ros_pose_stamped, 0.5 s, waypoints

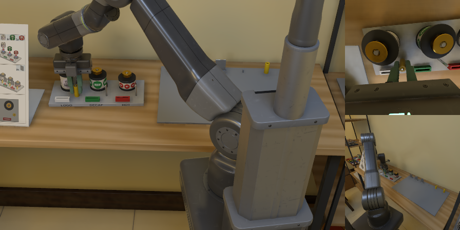R 523 408 40, 0 0 -100, -11 -99 0, 15. Base. Camera -807 298 975, 77 -12 -62, -14 -99 1
pose: {position: {x: 0.5231, y: 0.4075, z: 0.0402}, orientation: {x: -0.998, y: 0.057, z: 0.000, w: 0.002}}
gripper: {position: 0.0149}
base: {forward: 0.0000, left: 0.0000, turn_left: 0.000}

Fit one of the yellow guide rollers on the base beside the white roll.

pose: {position: {x: 0.5233, y: 0.4074, z: 0.0399}, orientation: {x: -0.998, y: 0.057, z: 0.000, w: 0.002}}
gripper: {position: 0.0319}
base: {forward: 0.0000, left: -0.0001, turn_left: 0.000}
